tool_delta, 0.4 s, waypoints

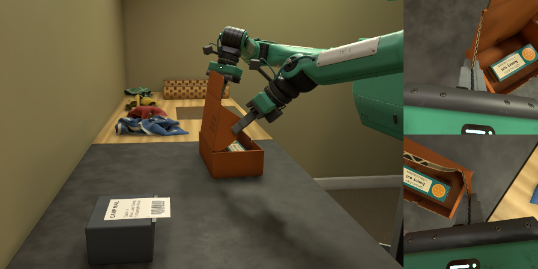R 46 208 1108, -28 94 -17, -71 -9 70, 2. L 95 232 854, -66 71 26, 45 9 89, 2. Base. Camera 382, 0 28 96, 100 0 0

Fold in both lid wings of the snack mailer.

R496482502490506531498 L496520504523505477498 B500500500
